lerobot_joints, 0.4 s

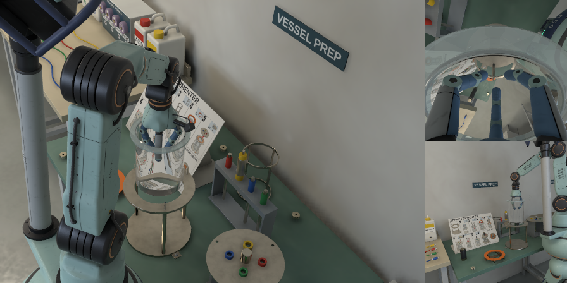R joints -39 -4 124 -4 57 -137, 268 206 1126, 0 0 -100, -100 5 0, 34, tips 0 -26 146, 22 13 146, -20 12 146. Torso joints 314. Base. Camera -243 -689 2036, 47 61 -65, 83 -55 8
{"j1.pos": -38.6, "j2.pos": -3.9, "j3.pos": 123.8, "j4.pos": -3.7, "j5.pos": 56.6, "j6.pos": -136.6, "grip.pos": 24, "thumb_x.pos": 0.0, "thumb_y.pos": -25.7, "thumb_z.pos": 145.7, "index_x.pos": 22.4, "index_y.pos": 12.8, "index_z.pos": 146.2, "middle_x.pos": -20.5, "middle_y.pos": 12.1, "middle_z.pos": 145.9, "t1.pos": 314.4, "forward.pos": 0.0, "left.pos": 0.0, "turn_left.pos": 0.0}

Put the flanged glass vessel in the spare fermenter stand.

{"j1.pos": -38.6, "j2.pos": -3.7, "j3.pos": 124.1, "j4.pos": -3.7, "j5.pos": 55.9, "j6.pos": -136.4, "grip.pos": 72, "thumb_x.pos": 0.0, "thumb_y.pos": -52.9, "thumb_z.pos": 145.7, "index_x.pos": 51.4, "index_y.pos": 36.4, "index_z.pos": 143.3, "middle_x.pos": -50.3, "middle_y.pos": 37.9, "middle_z.pos": 143.7, "t1.pos": 314.5, "forward.pos": 0.0, "left.pos": 0.0, "turn_left.pos": 0.0}
